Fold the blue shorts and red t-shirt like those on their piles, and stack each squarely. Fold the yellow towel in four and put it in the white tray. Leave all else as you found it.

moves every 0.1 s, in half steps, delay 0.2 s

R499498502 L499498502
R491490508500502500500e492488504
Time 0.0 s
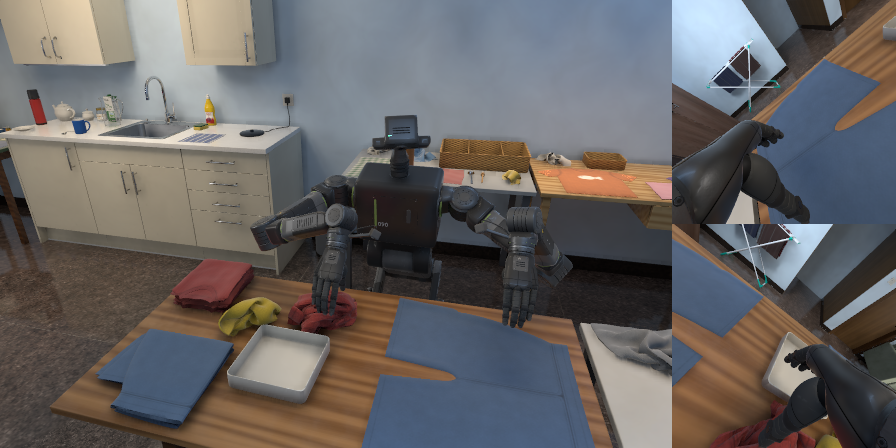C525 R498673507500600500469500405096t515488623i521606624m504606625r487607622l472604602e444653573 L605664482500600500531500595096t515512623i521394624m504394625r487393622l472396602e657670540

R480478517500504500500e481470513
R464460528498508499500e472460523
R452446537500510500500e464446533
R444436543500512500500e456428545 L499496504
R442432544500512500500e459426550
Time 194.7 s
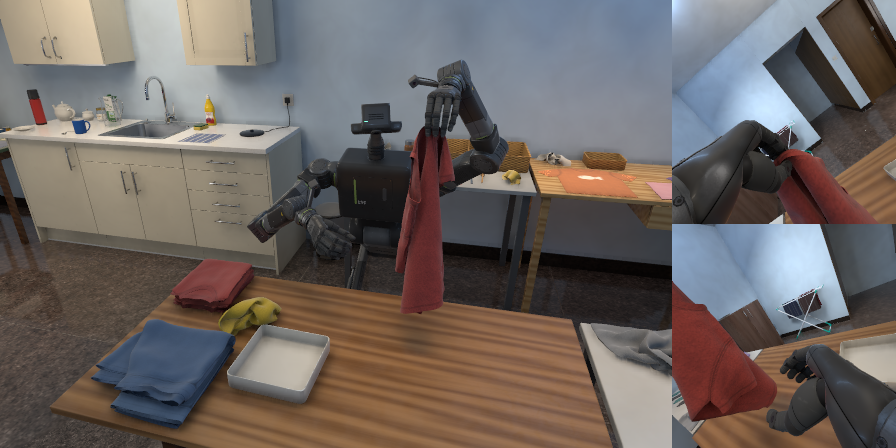C525 R507646540590537478480492402055t515512624i521581625m504581625r487582622l472585609e430674629 L557562518480584450531554579000t516454621i521441625m504442624r487446622l472443610e617595586

R499488502499498496500 L501498504500512500500
R502482501502498494500 L503498503499518502500
R503476499502496494500 L503496505497524501500
R503476499502496492500 L503496505497528501500
R501476498501496492500t500501500l500499500 L503498505497528501500
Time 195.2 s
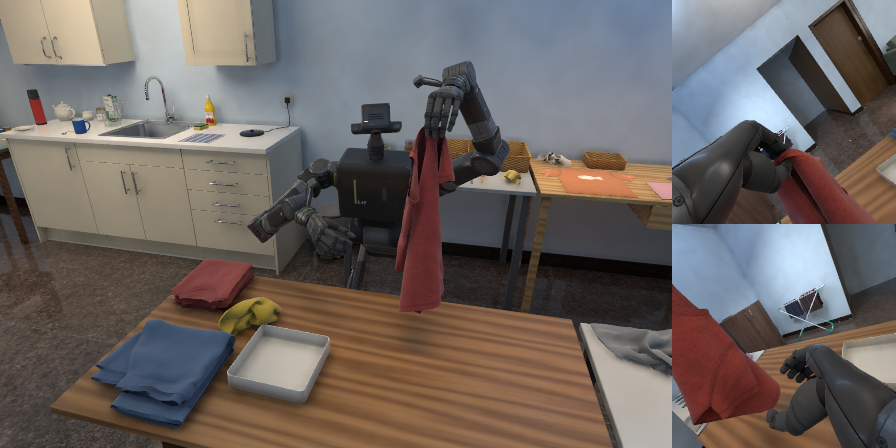C525 R508643540592534480481493402055t515512624i521581625m504581625r487582622l472585609e431673628 L558562518474584453539554574000t516454621i521441625m504442624r487446622l472443610e618597585

R500476500501498492500 L503498505497528501500
R500474500501498492500 L503498505499528502500
R502474501502496492500 L503496505499528504500
R502474501502496492500m500499500r500499500 L501496504497528503500l500501500
R502476501502496492500 L503498505497528501500
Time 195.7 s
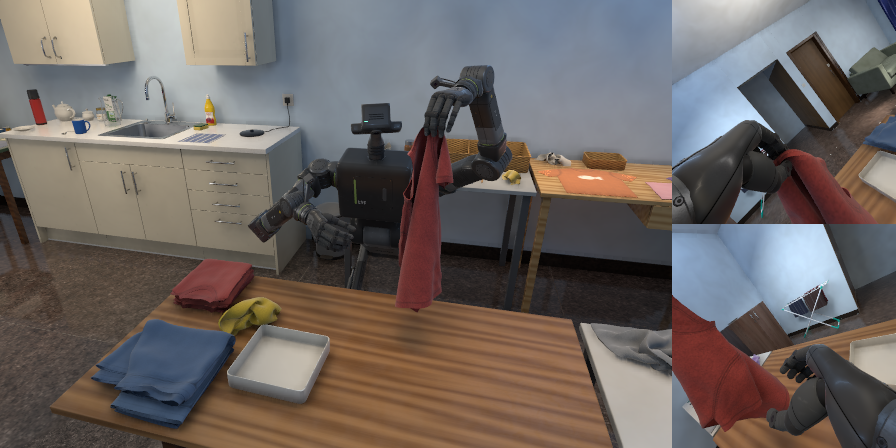C525 R508637539594528483484495401054t515512624i521581625m504581625r487582622l472584609e432671626 L558562519462583459555556562000t516454621i521441625m504442624r487446622l472443610e619601583

R500476500501496492500 L503498505497528501500m500502499
R500476500501496492500 L501498504499528502500
R502474501501498492500i500499500l500499500 L501498504499528502500
R503474499502498492500 L501498504497530501500
R501476498502496492500 L501498504497528501500
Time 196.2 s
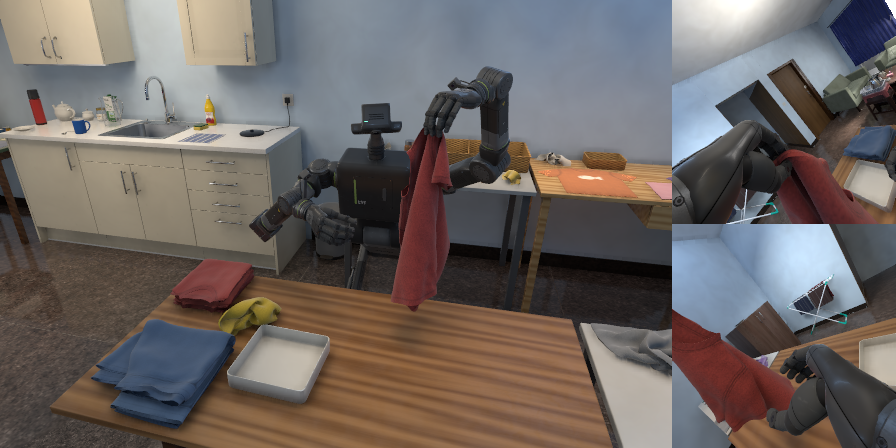C525 R509632538597522486487498401053t515512624i521581625m504581625r487581622l472583609e433670623 L558562519452582469568558546000t516454621i521441625m504442624r487446622l472444609e616601582

R500480500502496492500 L501498504497522501500
R499486502 L498496506499516502500
R499490502
L498496506500504500500
hold
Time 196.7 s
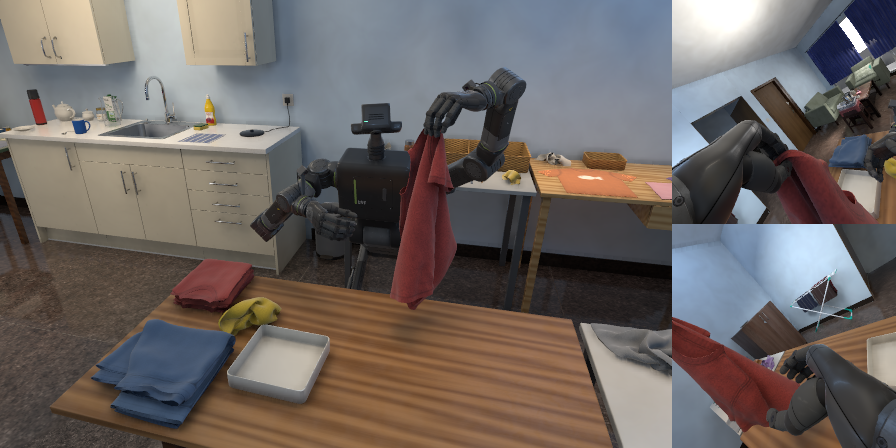C525 R509628538598518489489500401053t515512624i521580625m504581625r487581622l472583609e434669622 L558562520446581477574559533000t516454621i521441625m504442624r487446622l472444609e611599581

R501498504
hold
hold
hold
hold
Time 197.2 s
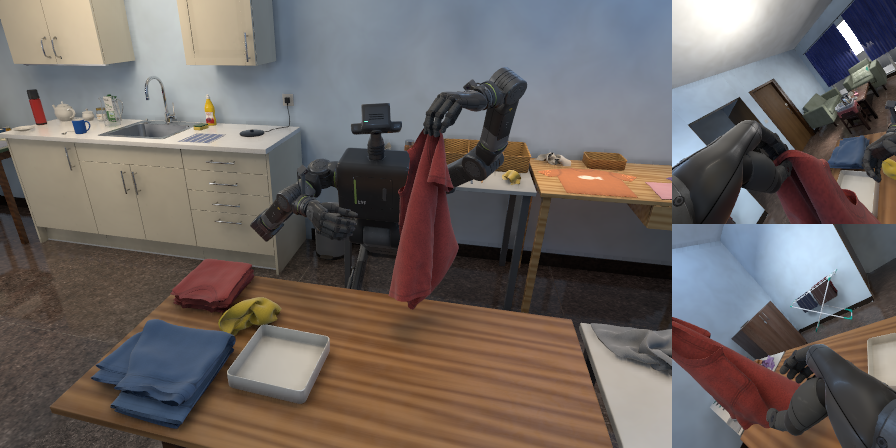C525 R510627538598518489488500401053t515512624i521580625m504581625r487581622l472583609e435669622 L558562520446581477574559532000t516454621i521441625m504442624r487446622l472444609e611599581

hold
hold
hold
hold
hold
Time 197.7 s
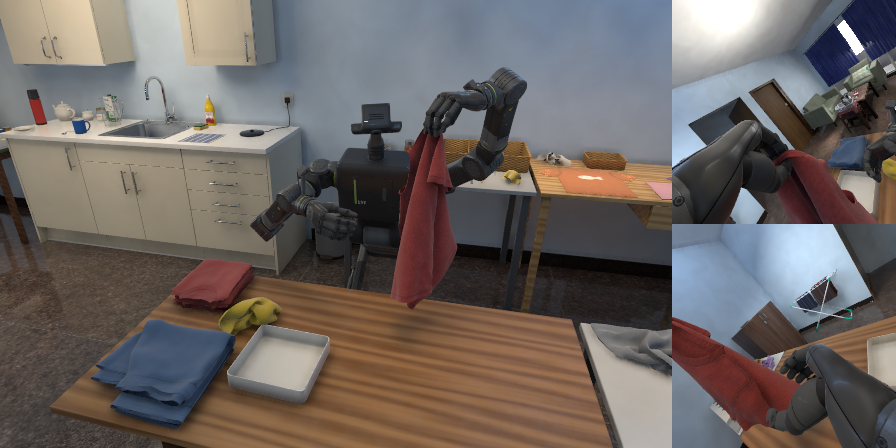C525 R510628538598518489488500401053t515512624i521580625m504581625r487581622l472583609e434669622 L558562520446581477574559532000t516454621i521441625m504442624r487446622l472444609e611599581

hold
hold
hold
hold
hold
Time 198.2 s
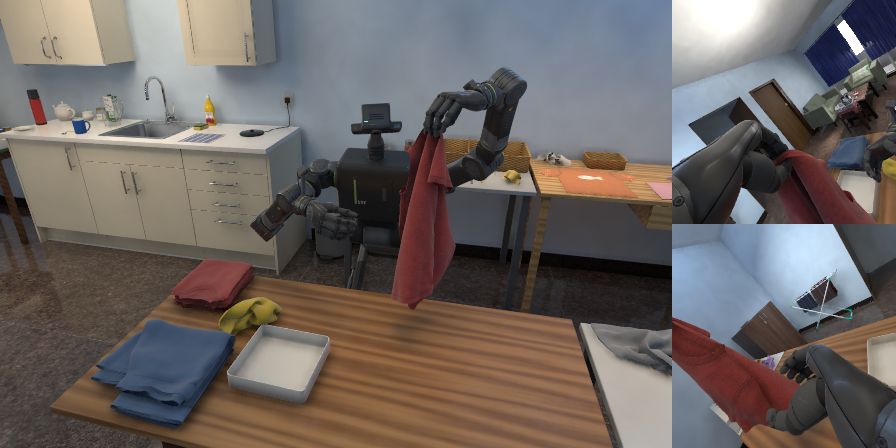C525 R510628538598518489488500401053t515512624i521580625m504581625r487581622l472583609e434669622 L558562520446581477574559532000t516454621i521441625m504442624r487446622l472444609e611599581

hold
hold
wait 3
R508496501
R518496497e509494490
R534494492501498498500e518490483
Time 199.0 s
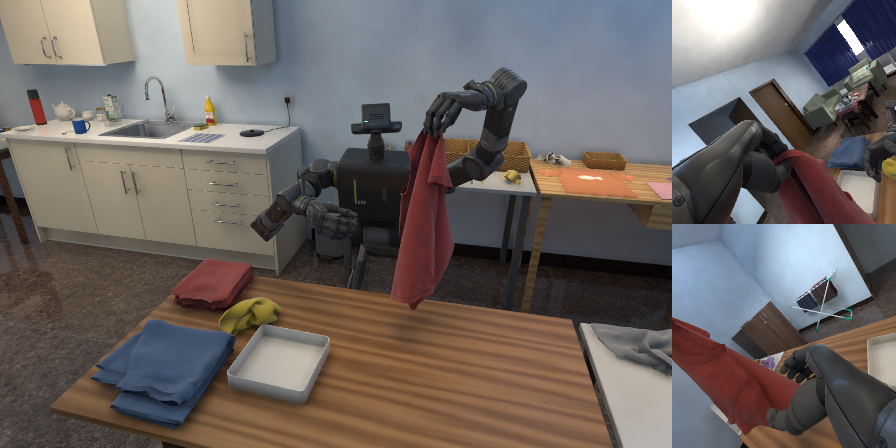C525 R510627538598518489488500401053t515512624i521580625m504581625r487581622l472583609e435669622 L558562520446581477574559532000t516454621i521441625m504442624r487446622l472444609e611599581

R541492490499496497500
R547492490500496500500
R545492489
R537492491500498500500
R525494493
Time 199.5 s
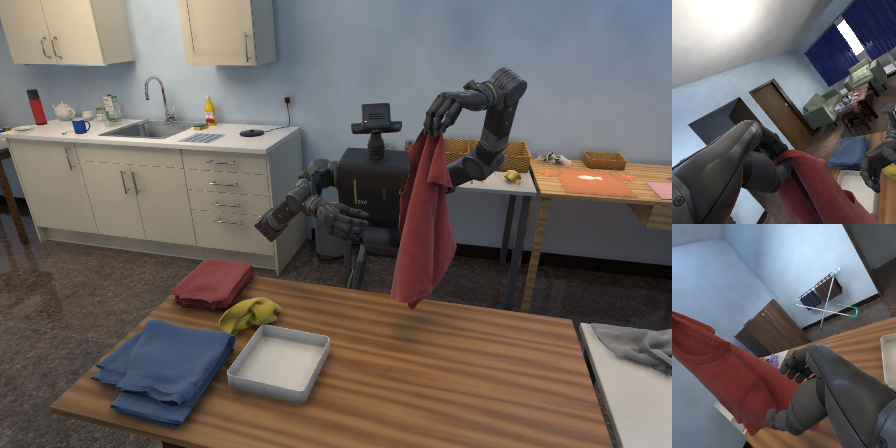C525 R520626535598518491491500400053t515512624i521580625m504581625r487581622l472583609e441666616 L559562520446581477574559532000t516454621i521441625m504442624r487446622l472444609e611599581

R513496498
hold
hold
hold
hold
hold
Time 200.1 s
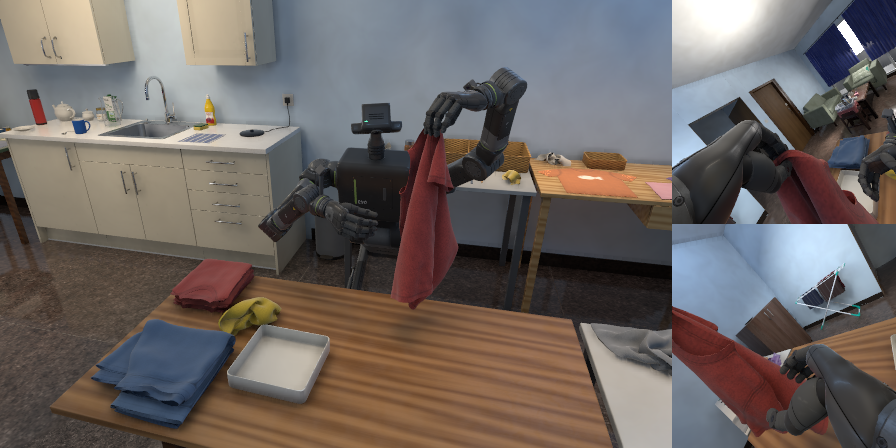C525 R524626534598517492492500400053t515512624i521580625m504581625r487581622l472583609e443666615 L558562520446581477574559532000t516454621i521441625m504442624r487446622l472444609e611599581

R497498503
hold
hold
R499496504
hold
hold
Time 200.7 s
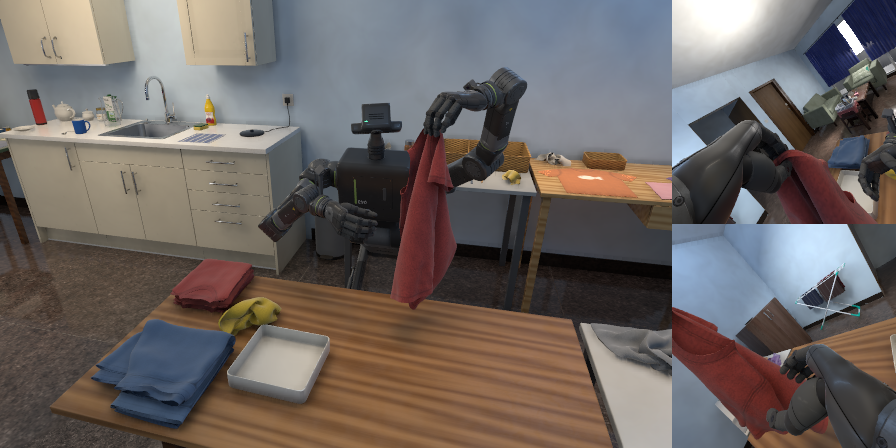C525 R524626534598517492492500400053t515512624i521580625m504581625r487581622l472583609e443666615 L559562520446581477574559532000t516454621i521441625m504442624r487446622l472444609e611599581

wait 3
R501496496503494499500
R506496489507488498500
R511494478513482498500
R515494471517478499500
R519492468520476498500
R518490470520474498500
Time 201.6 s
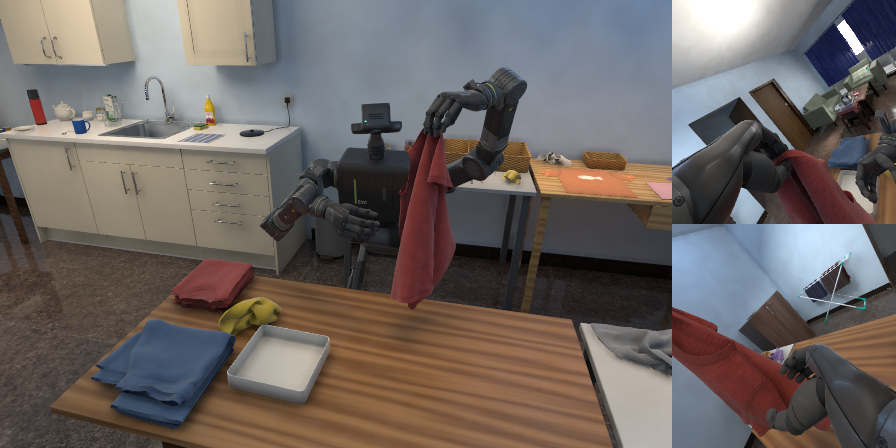C525 R525625531599516502501507400053t515512624i521580625m504581625r487581622l472582609e448661610 L558562520446581477574559532000t516454621i521441625m504442624r487446622l472444609e611599581

R518490470520474498500
R517492472520476498500
R521494479516480497500
R523496488511486497500e545448483
R525498500e519470491
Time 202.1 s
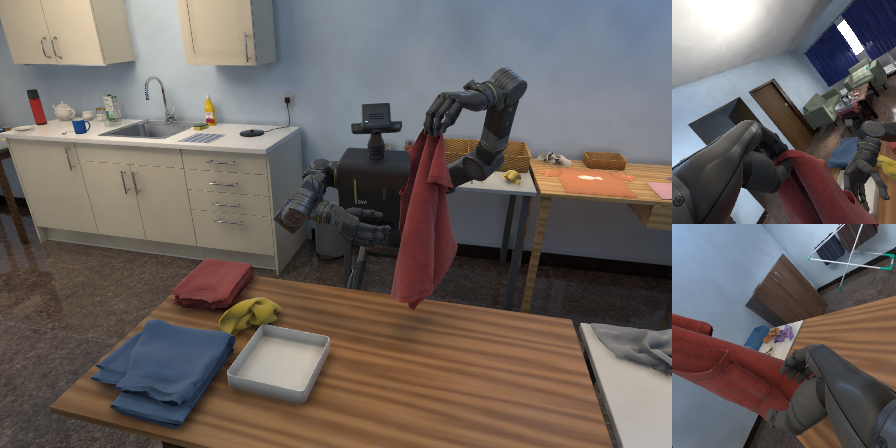C525 R530624523596512526523523405053t515512624i521580625m504581625r487581622l472583609e464648602 L559562520446581477574559532000t516454621i521441625m504442624r487446622l472444609e611599581

R525498508502498501500e503486499
R522500511e498498499
R516500509e498498499
hold
hold
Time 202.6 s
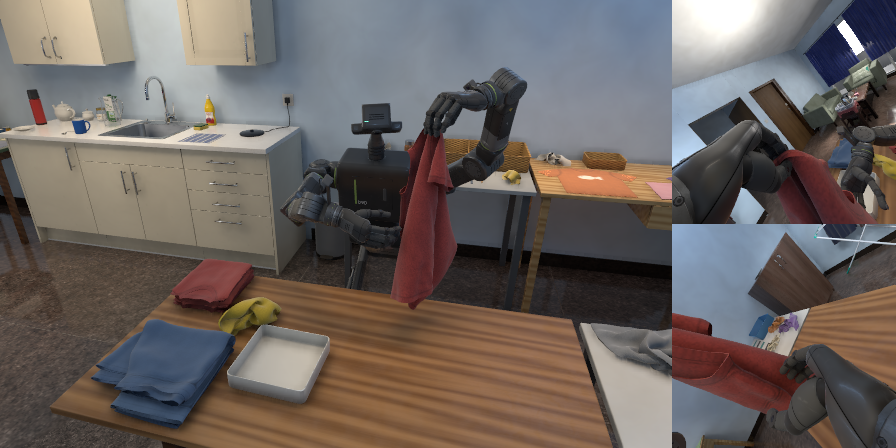C525 R536624523594510531528527408053t515512624i521580625m504581625r487581622l472583609e465644601 L558562520446581477574559532000t516454621i521441625m504442624r487446622l472444609e611599581

hold
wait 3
R505498506
R510498507
R520500510e500496500
R525500512e499496502
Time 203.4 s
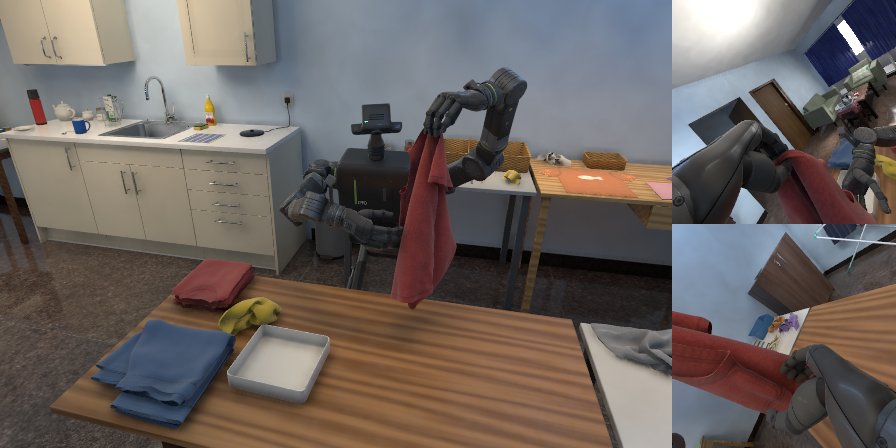C525 R538624524594510531528527408053t515512624i521580625m504581625r487581622l472583609e465645601 L559562520446581477574559532000t516454621i521441625m504442624r487446622l472444609e611599581

R527500513e502500501
R525500514e504504499
R520502510
R514498509
R506498506
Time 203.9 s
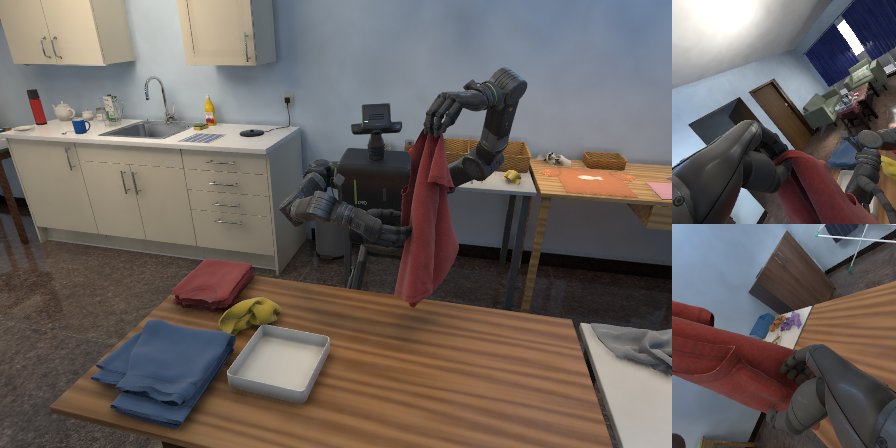C525 R544625526594510531528527408053t515512624i521580625m504581625r487581622l472583609e465645602 L559562520446581477574559532000t516454621i521441625m504442624r487446622l472444609e611599582

hold
R499498504
hold
hold
hold
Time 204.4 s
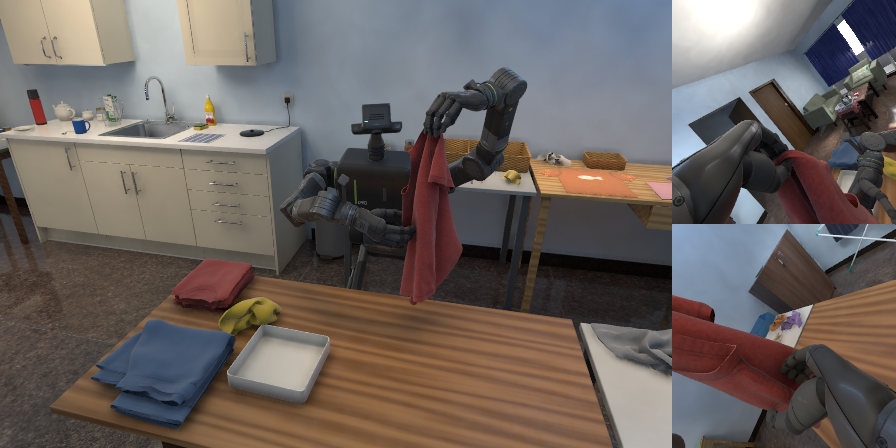C525 R546625526594510531528527408053t515512624i521580625m504581625r487581622l472583609e465645601 L559562520446581477574559532000t516454621i521441625m504442624r487446622l472444609e611599581

hold
hold
hold
hold
hold
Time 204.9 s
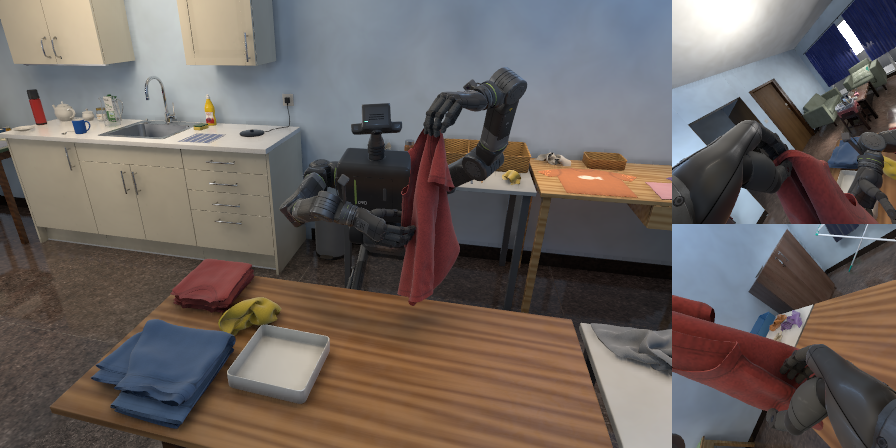C525 R546625526594510531528527408053t515512624i521580625m504581625r487581622l472583609e465645601 L559562520446581477574559532000t516454621i521441625m504442624r487446622l472444609e611599581

hold
hold
hold
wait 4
Rt500502500i500499500r500495500l500496500
Rt501509500i500496500m500498500r500494500l500495500
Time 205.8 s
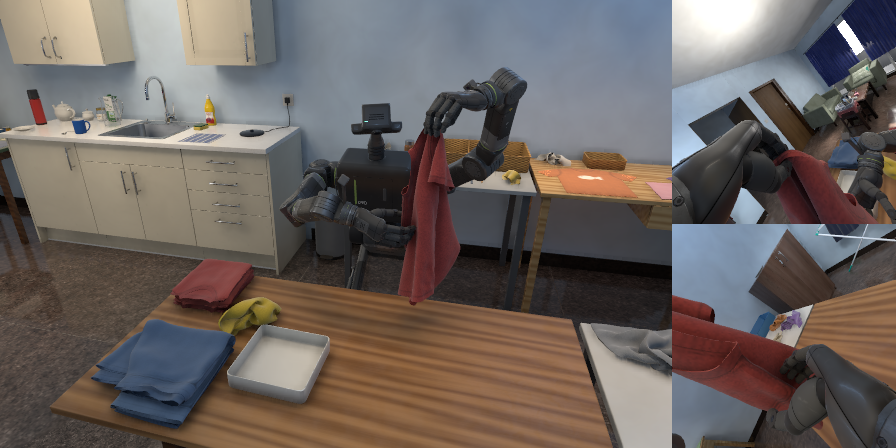C525 R546625526594510531528527408053t515512624i521580625m504581625r487581622l472583609e465645601 L559562520446581477574559532000t516454621i521441625m504442624r487446622l472444609e611599581

Rt500502500i500499500m500499500r500497500l500497500
Rt501509500i500495500m500497500r500497500l500497500
Rt500500501i500499500m500499500r500499500l500499500
Rt500501500r500497500l500497500
Rt500508499i500495500m500496500r500496500l500496500
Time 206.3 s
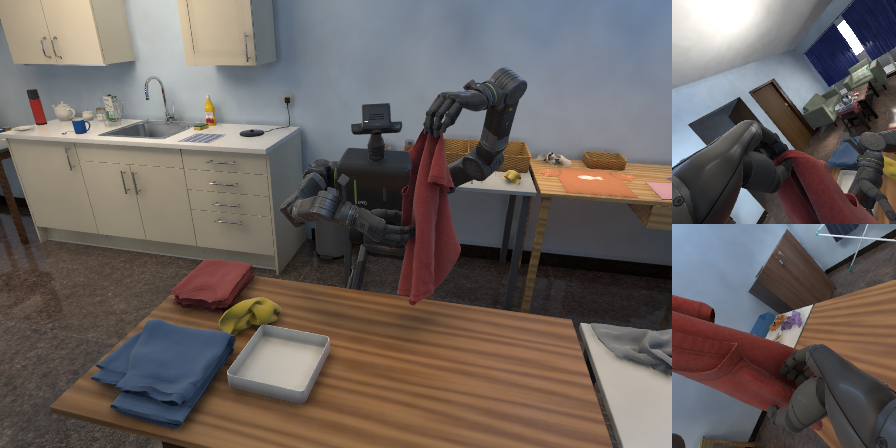C525 R546625526594510531528527408044t515519624i521577625m504578625r487576622l472578609e465645601 L559562520446581477574559532000t516454621i521441625m504442624r487446622l472444609e611599581

Rt499500500i500501500m500500501r500500499l500501500
Rt500506499i500498500m500499500r500498500l500498500
Rt500498500i500499500m500498500r500501500l500501500
Rt500501500i500496500m500494499r500497500l500497500
Ri500496500m500495500
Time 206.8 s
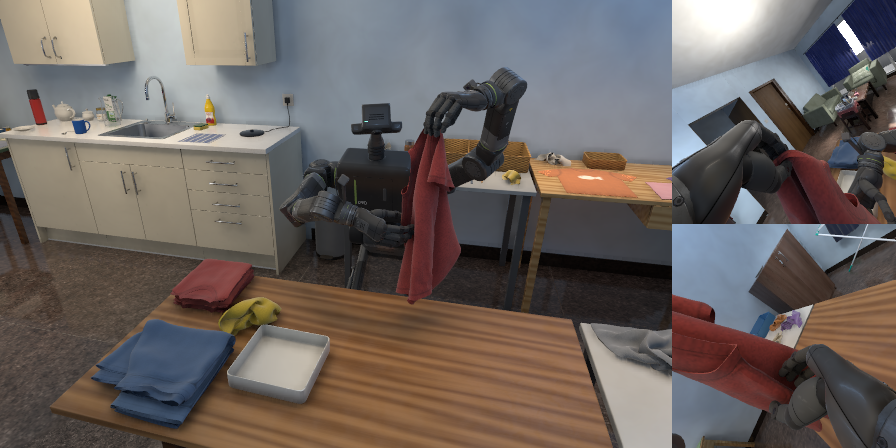C525 R546625526594510531528527408038t515523624i521575625m504577626r487573621l472575609e465645601 L559562520446581477574559532000t516454621i521441625m504442624r487446622l472444609e611599581

Rt500503500i500496500m500495500r500495500l500496500
Ri500496500m500495500l500496500
Rt500503500i500496500m500495500r500496500l500495500
Rt500503500i500496500m500495500r500497500
Ri500496500m500495500r500495500l500495500
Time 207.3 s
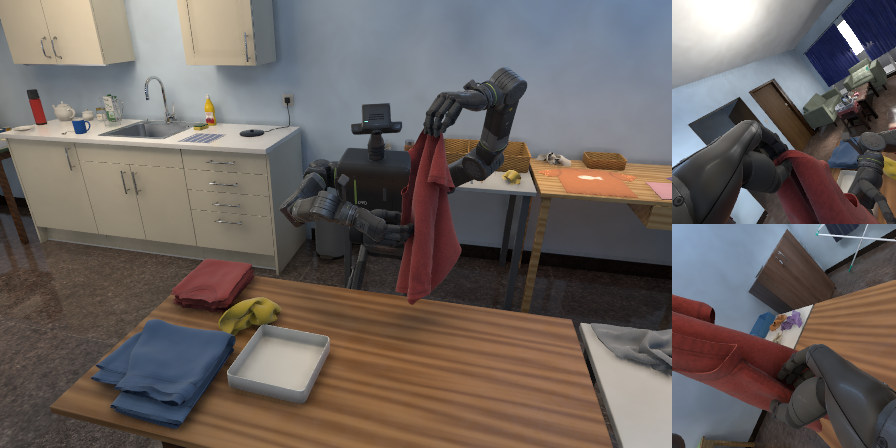C525 R546625526594510531528527408029t515525624i521569625m504569625r487568621l472571609e465645601 L559562520446581477574559532000t516454621i521441625m504442624r487446622l472444609e611599581

Rt500503500i500496500m500496500
Rt500503500i500496500m500495500r500495500l501495500
Rt500503500i500496500m500496500r500496500
Rt500504500i500496500m500495500r500495500l500495500
Ri500496500m500496500
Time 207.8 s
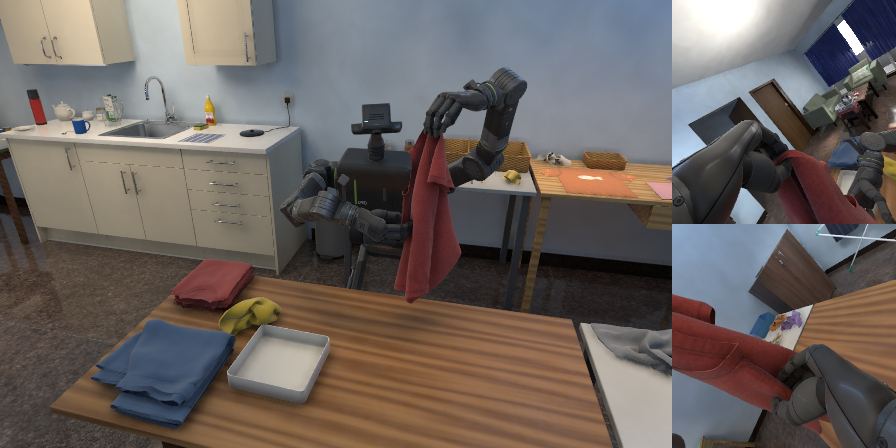C525 R546625526594510531528527408018t516529624i521563625m504562625r487562621l472564609e465645601 L559562520446581477574559532000t516454621i521441625m504442624r487446622l472444609e611599581

Rt499504500i500496500m500495500r500495500l500494500
Rt499504500i500495500m500495500r500495500l500494500
Ri500495500m500495500r500495500l500494500
Rt500504500i500495500m500495500r500495500l500494500
Rt500504500i500495500m500495500r500495500l500494500
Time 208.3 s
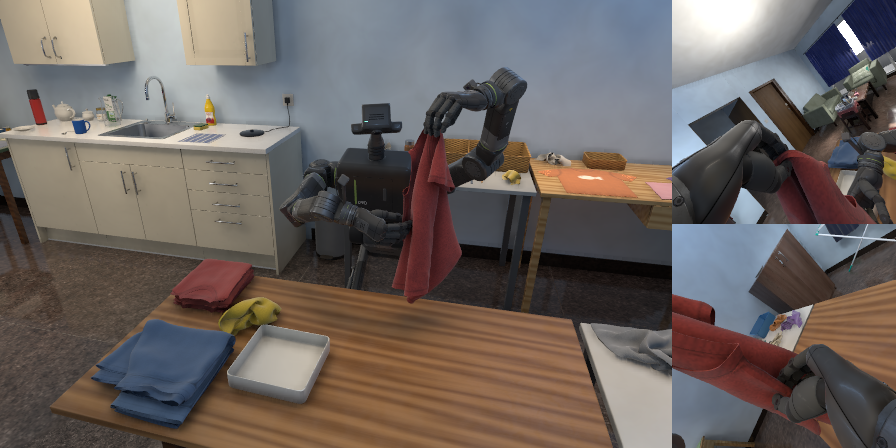C525 R546625526594510531528527408006t515534624i521556625m504554625r487555622l472556610e465645601 L559562520446581477574559532000t516454621i521441625m504442624r487446622l472444609e611599581

Rt500504500i500495500m500495500r500495500
Rt500505500i500495499m500495500r500496500
Rt500506500i500495499
Rt500507500m500497499
Rt501508498i499495499m500496498
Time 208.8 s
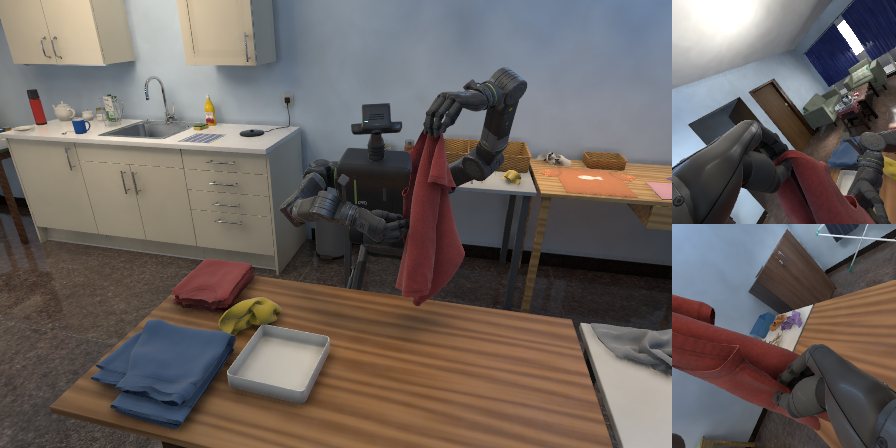C525 R546625526594510531528527408000t515537625i521551626m504549627r487548622l472549610e465645601 L559562520446581477574559532000t516454621i521441625m504442624r487446622l472444609e611599581

Rt502516494i498491496m501494496
Rt503524490i498486494m501492495
Rt503526489i498486494
hold
hold
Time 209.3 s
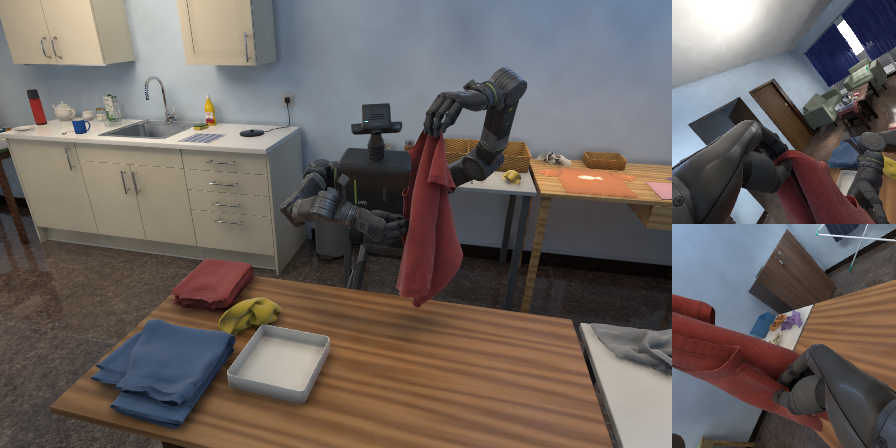C525 R546625526594510531528527408000t515538625i521550626m504548626r487547622l472549610e465645601 L559562520446581477574559532000t516454621i521441625m504442624r487446622l472444609e611599581

hold
hold
hold
hold
hold
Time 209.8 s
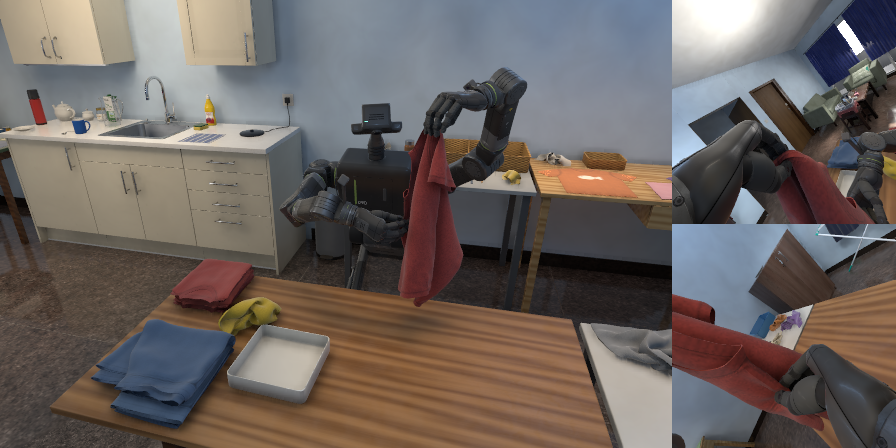C525 R546625526594510531528527408000t513539625i517550625m503548626r487547622l472549610e465645601 L559562520446581477574559532000t516454621i521441625m504442624r487446622l472444609e611599581

hold
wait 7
R490492505494502505500 L499498504498496499500
R479488508491502510500 L499498502500492500500
R463480511485502514500 L501498503500486500500
R454476513479504519500 L499496504500482500500
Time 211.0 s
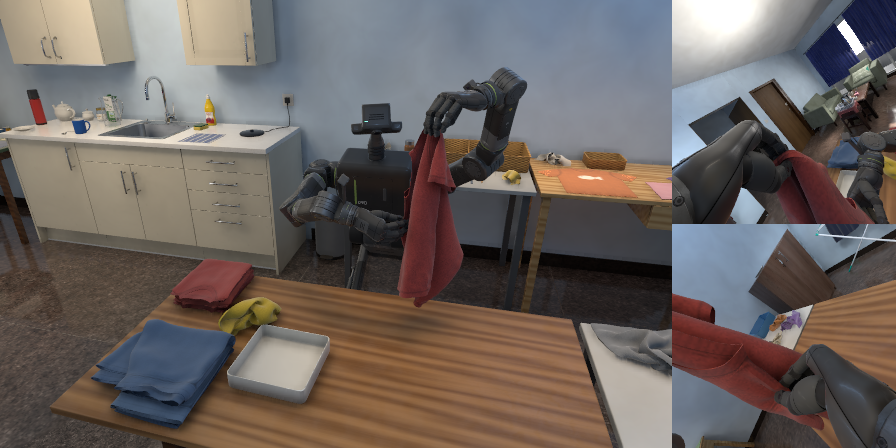C525 R545624526594512530527525407000t513539625i517550625m503548626r487547622l472549610e463644602 L559562520446581475573559533000t516454621i521441625m504442624r487446622l472444609e612600581

R449474515476504522500 L499496504500480500500
R451474516478504522500 L499496502500480500500e525506508
R453470510478504522500 L501498503500480500500
R453466504478504522500 L503496503500478500500
R453462502476504522500 L501496503500478500500
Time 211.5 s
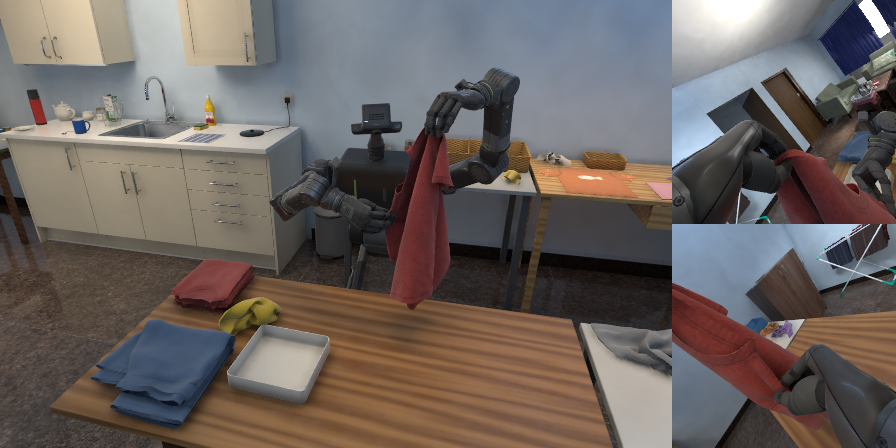C525 R534620529591533524520513403000t513539625i517550625m503548625r487547622l472549610e454638605 L559562519451581468567559545000t516454621i521441625m504442624r487446622l472444609e618602582

R453464502478504522500 L500498500498480499500
R460470502482502517500 L497498501498484499500
R470478503486502512500 L499498502500488500500
R484488503
R493494502497500503500 L499496504500498500500
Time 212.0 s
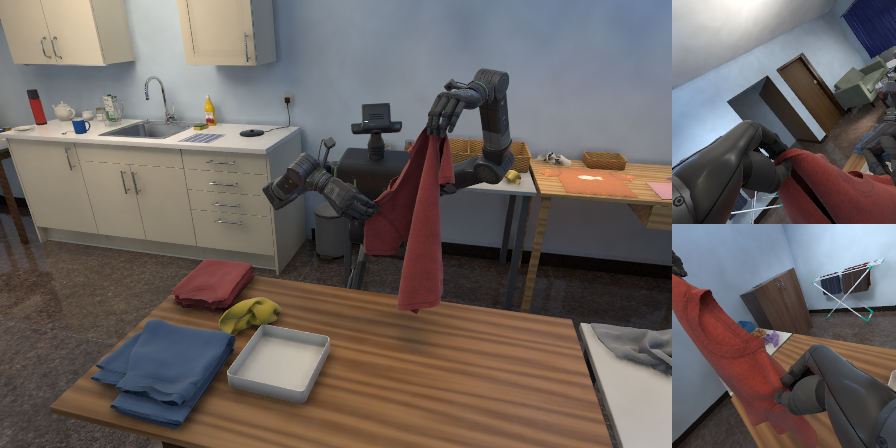C525 R523613528584552514516499401000t513539625i517550625m503548625r487547622l472549610e450631607 L560562518457581460559559555000t516454621i521441625m504442624r487446622l472444609e621603583

L499496504
hold
R499496504
hold
hold
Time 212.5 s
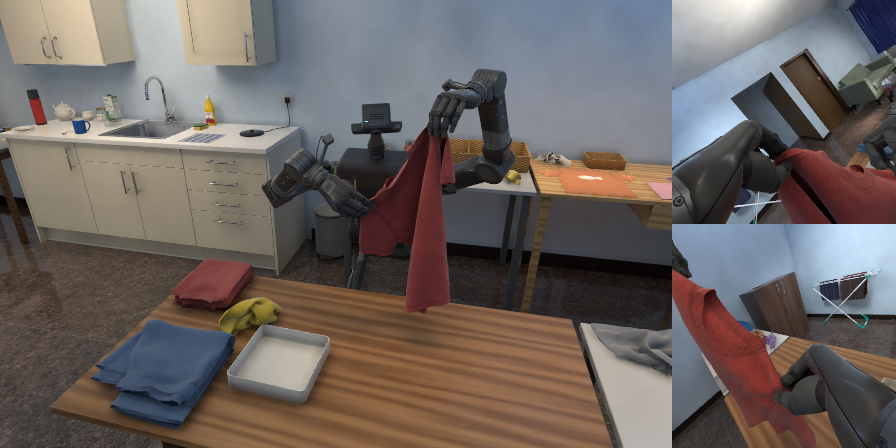C525 R521612528583554512516497401000t513539625i517550625m503548625r487547622l472549610e450630607 L560562518458581459558559556000t516454621i521441625m504442624r487446622l472444609e621602583

R499498504
hold
hold
hold
hold
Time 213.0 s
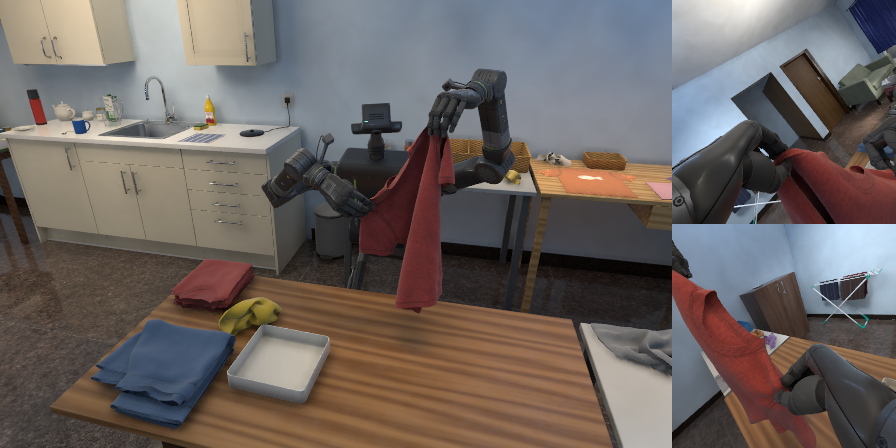C525 R522612528583554512516497401000t513539625i517550625m503548625r487547622l472549610e450630607 L560562518458581459558559556000t516454621i521441625m504442624r487446622l472444609e621602583

hold
hold
hold
hold
hold
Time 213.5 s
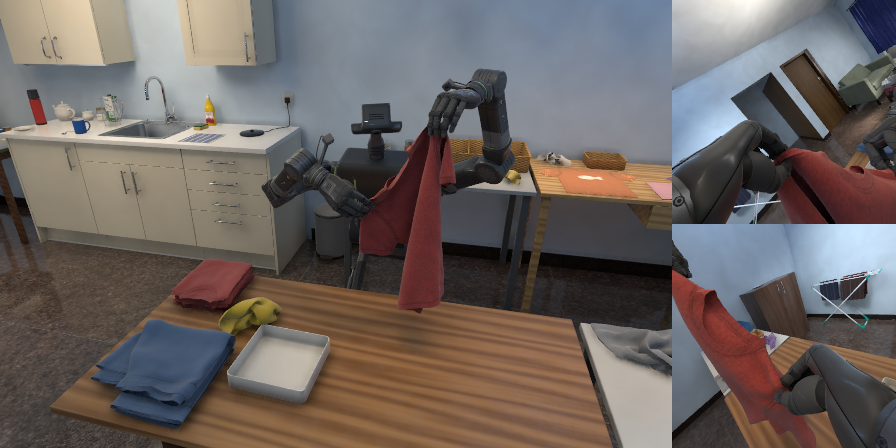C525 R521612528583554512516497401000t513539625i517550625m503548625r487547622l472549610e450630607 L560562518458581459558559556000t516454621i521441625m504442624r487446622l472444609e621602583

hold
hold
hold
hold
hold
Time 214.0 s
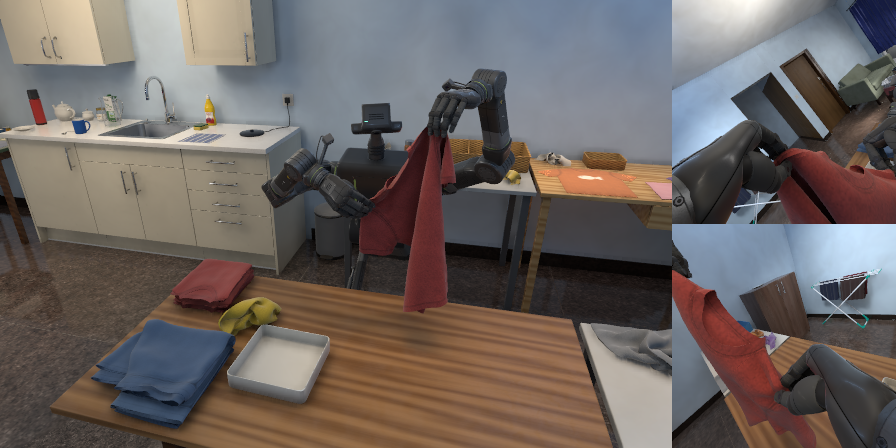C525 R521612528583554512516497401000t513539625i517550625m503548625r487547622l472549610e450630607 L560562518458581459558559556000t516454621i521441625m504442624r487446622l472444609e621602583

hold
hold
R497496503
R490490505496504505500 L495498503500498500500
R481484509493508510500 L493500502499496502500
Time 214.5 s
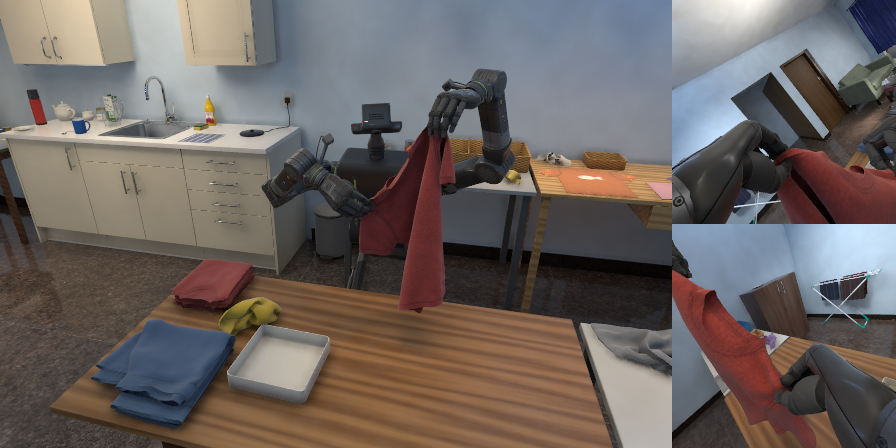C525 R521612528583554512516497401000t513539625i517550625m503548625r487547622l472549610e450630607 L560562518458581459558559556000t516454621i521441625m504442624r487446622l472444609e621602583

R469474513486512517500 L491500501497494501500
R462468515483514522500e470464522 L489502501497492501500
R457462516482516524500 L487502500497492501500
R457462516482516524500 L487504500497492501500
R460462515484516524500 L488504498497492501500
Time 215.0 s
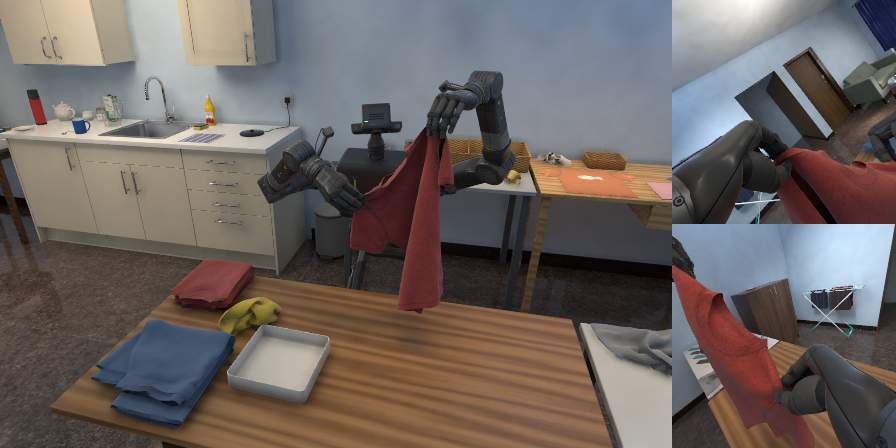C525 R515607529576565500509490401000t513539625i517550625m503548625r487547622l472549610e444623612 L559563518459580456555560558000t516454621i521441625m504442624r487446622l472444609e622603583

R463462511483516526500 L489504496497492501500
R463458509481516526500 L490502497497492501500
R465458510482516524500 L490502499497492501500
R465456510482516524500 L487502500497492501500
R467458511481516526500 L487504500497492501500
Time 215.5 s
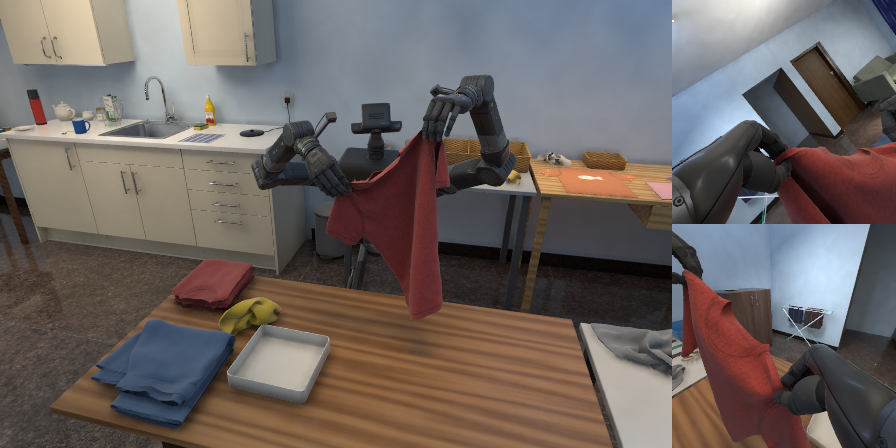C525 R505599531560578479498475403000t513538625i517550625m503548625r487547622l472549610e440614617 L556564516461579452550562561000t516454621i521441625m504442624r487446622l472444609e622604583

R470458509481516526500 L488504498497494501500
R475456507482516524500 L488504498497494501500
R477454505482516524500 L488502498497492501500
R477454505482518524500e507460519 L488502498497492501500
R477454505481518526500 L487502500497492501500
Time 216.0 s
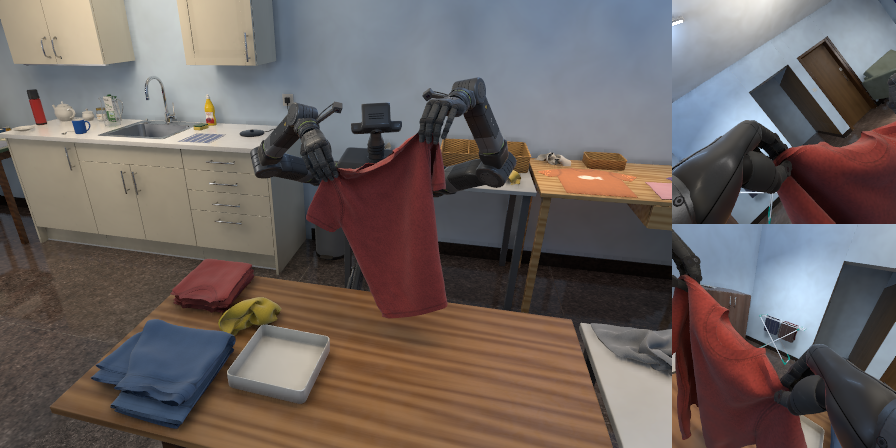C525 R497589531538583460492460409000t513538625i517550625m503548625r487547622l472549610e439606621 L554566515463577448545564562000t516454621i521441625m504442624r487446622l472444609e622605582

R479454506481516526500 L489504501497492503500
R484454505481516526500 L490502499497492503500
R486454504482516524500 L490504497497492501500
R489452503482516524500 L488502498497492501500
R489454501482516524500 L487504500497492501500
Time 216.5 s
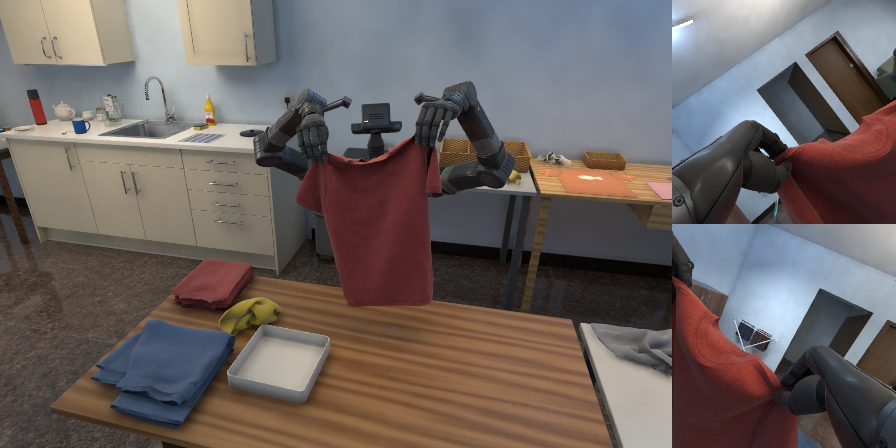C525 R491578531513581443490444418000t513538625i517550625m503548625r487547622l472549610e442597625 L551567514465575444539566564000t516454621i521441625m504442624r487446622l472444609e622606582

R491462501485514520500 L489502501497494501500
R491472501489510515500 L492500499500496500500
R495482503 L496498501500498500500
L497498503
hold
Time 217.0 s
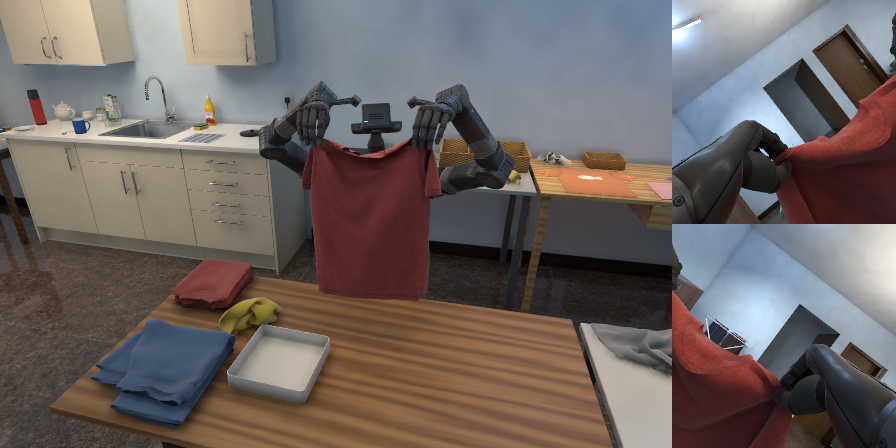C525 R488568530493575434492433426000t513538625i517550625m503548625r487547622l472549610e446593626 L549568512468575442536567565000t516454621i521441625m504442624r487446622l472444609e621606581

hold
hold
hold
hold
hold
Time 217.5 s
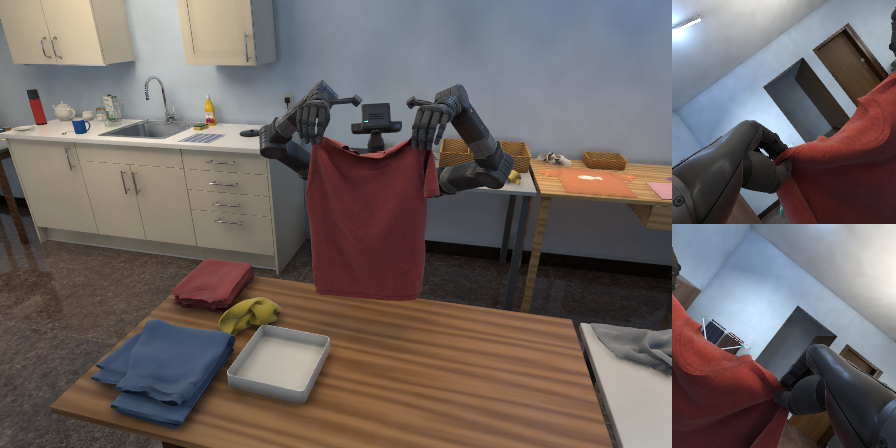C525 R488568530493574434492433426000t513538625i517550625m503548625r487547622l472549610e446593626 L549568513468574441535567565000t516454621i521441625m504442624r487446622l472444609e621606581

hold
hold
hold
hold
hold
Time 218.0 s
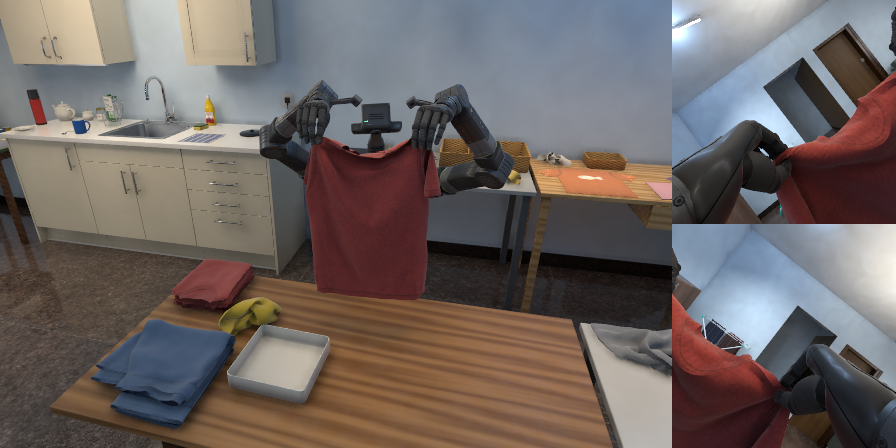C525 R488568530493574434492433426000t513538625i517550625m503548625r487547622l472549610e446593626 L549568513468574441535567565000t516454621i521441625m504442624r487446622l472444609e621606581

hold
hold
hold
hold
hold
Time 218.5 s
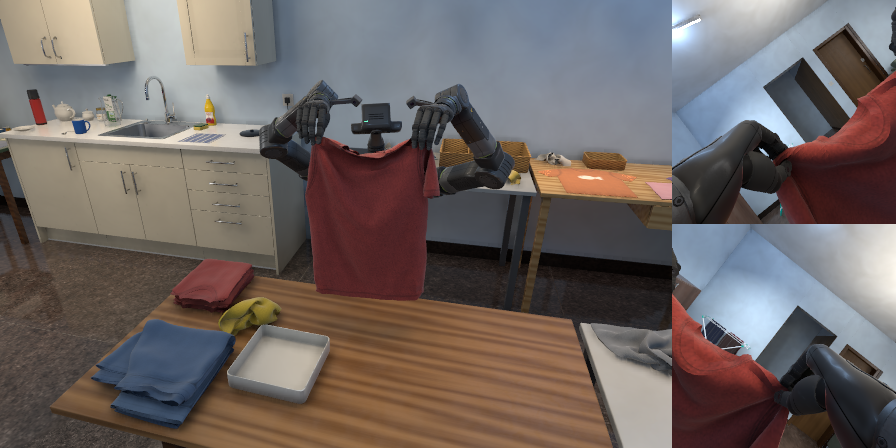C525 R488568530493574434492433426000t513538625i517550625m503548625r487547622l472549610e446593626 L549568513468574441535567565000t516454621i521441625m504442624r487446622l472444609e621606581

hold
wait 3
B500501500
B501507500
R499498504 B503517500
B504528501
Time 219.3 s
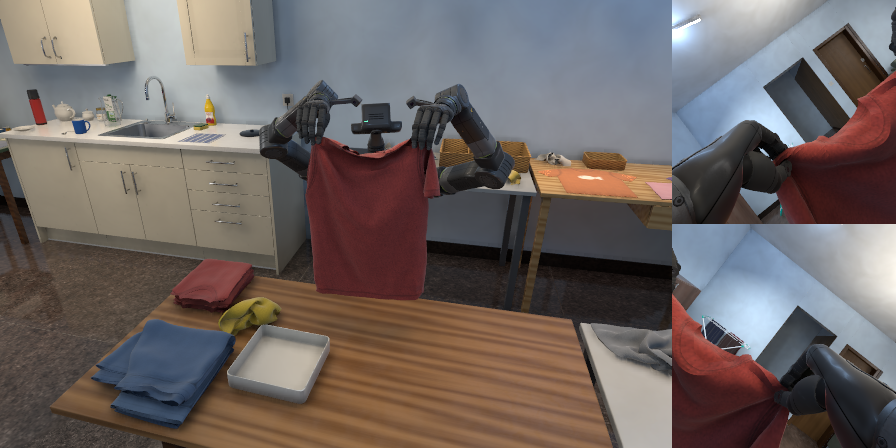C525 R488568530493574434492433426000t513538625i517550625m503548625r487547622l472549610e447593626 L549568512468574441536567565000t516454621i521441625m504442624r487446622l472444609e622606581

B506538501
B507547501
R506496502499502502500 B508554501
B509559502
B510561502
